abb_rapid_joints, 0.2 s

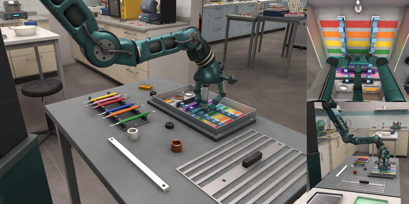R joints 53 26 71 -14 -57 -158, 376 -427 28, 2 -2 -100, -32 95 -3, 14, tips 0 -15 152, 12 7 152, -14 8 153. Torso joints 819. Base. Camera -418 -412 402, 89 19 -42, 20 -98 -2
MoveAbsJ [52.8,26.1,70.5,-14.1,-57.2,-157.8], vmax, fine, tool0;
g_MoveTo 13.8;
Set_thumb [0.0,-15.3,152.2];
Set_index [12.4,7.2,151.8];
Set_middle [-13.8,8.0,152.7];
Set_torso [818.6];
Set_base [0.0,0.0,0.0];

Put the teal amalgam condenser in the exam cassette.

MoveAbsJ [52.8,26.1,69.2,-14.3,-55.9,-157.5], vmax, fine, tool0;
g_MoveTo 0.4;
Set_thumb [0.0,-14.8,151.1];
Set_index [9.7,5.9,150.7];
Set_middle [-9.7,5.7,150.9];
Set_base [0.1,0.0,0.0];
